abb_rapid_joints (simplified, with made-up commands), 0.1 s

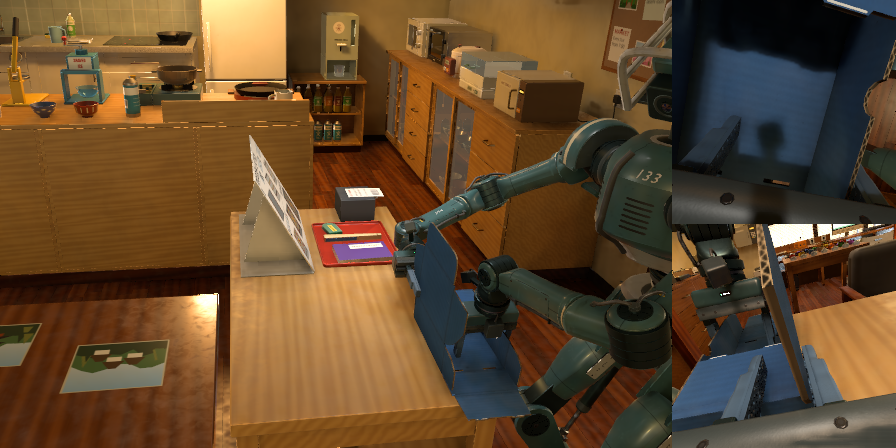R joints 43 43 -58 80 -39 59 -94, 485 -91 164, 1 98 -20, 100 0 1, 36. L joints 72 31 -92 104 -103 71 -16, 406 48 97, -2 -22 -98, -100 -1 2, 84. Torso joints 354. Base. Camera 882 1077 847, -14 -91 -40, -99 15 3
T_ROB_R: MoveAbsJ [43.1,42.8,-58.4,79.7,-39.3,58.7,-94.1], v10, fine, tool0;
T_ROB_R: g_MoveTo 36.4;
T_ROB_L: MoveAbsJ [71.7,31.3,-91.7,104.0,-103.4,71.4,-16.1], v10, fine, tool0;
T_ROB_L: g_MoveTo 83.8;
Set_torso [353.9];
Set_base [0.0,0.0,0.0];

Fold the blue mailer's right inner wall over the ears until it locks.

T_ROB_R: MoveAbsJ [42.5,42.2,-58.6,78.7,-39.4,58.9,-94.7], v80, fine, tool0;
T_ROB_R: g_MoveTo 35.8;
T_ROB_L: MoveAbsJ [70.8,30.8,-91.8,101.8,-101.9,71.1,-18.0], v100, fine, tool0;
T_ROB_L: g_MoveTo 84.0;
Set_torso [353.0];
